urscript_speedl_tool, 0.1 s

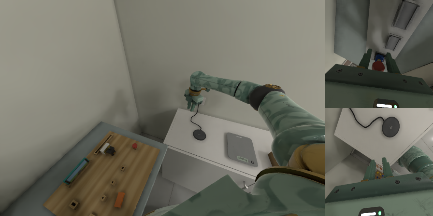R 186 477 529, -1 100 0, 49 1 -87, 20. L -638 602 -209, -13 96 -24, 99 14 -1, 40. Base. Camera 1527, 0 67 74, 100 0 0

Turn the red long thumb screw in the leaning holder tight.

speedl(in_tool([0.000, 0.000, 0.000, 0.00, 0.00, 0.00]), a=5) # right
rq_move(209) # right
speedl(in_tool([-0.047, 0.000, -0.174, 0.00, 0.00, 0.00]), a=5) # left
rq_move(162) # left
set_base([0.000, 0.000, 0.00])
